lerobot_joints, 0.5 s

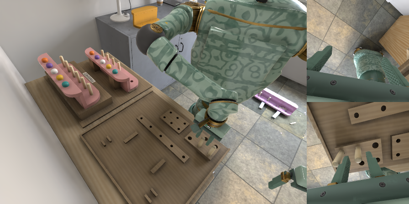R joints 101 12 -113 99 115 -81 130, 416 -14 91, 1 0 -100, -36 -93 0, 36. L joints 76 49 -74 95 114 -112 81, 498 278 111, 0 0 -100, 0 -100 0, 110. Torso joints 367. Base. Camera 797 -83 638, -63 -25 -74, -42 91 5
{"right_j1.pos": 101.3, "right_j2.pos": 11.7, "right_j3.pos": -112.5, "right_j4.pos": 99.1, "right_j5.pos": 114.9, "right_j6.pos": -80.6, "right_j7.pos": 130.4, "right_grip.pos": 33, "left_j1.pos": 75.8, "left_j2.pos": 48.8, "left_j3.pos": -74.1, "left_j4.pos": 94.9, "left_j5.pos": 113.8, "left_j6.pos": -112.0, "left_j7.pos": 80.7, "left_grip.pos": 100, "t1.pos": 366.6, "forward.pos": 0.0, "left.pos": 0.0, "turn_left.pos": 0.0}

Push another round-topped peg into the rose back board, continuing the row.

{"right_j1.pos": 100.9, "right_j2.pos": 11.6, "right_j3.pos": -112.7, "right_j4.pos": 99.1, "right_j5.pos": 114.4, "right_j6.pos": -80.3, "right_j7.pos": 130.4, "right_grip.pos": 0, "left_j1.pos": 75.8, "left_j2.pos": 48.8, "left_j3.pos": -74.1, "left_j4.pos": 94.9, "left_j5.pos": 113.8, "left_j6.pos": -112.0, "left_j7.pos": 80.7, "left_grip.pos": 100, "t1.pos": 366.6, "forward.pos": 0.0, "left.pos": 0.0, "turn_left.pos": 0.0}
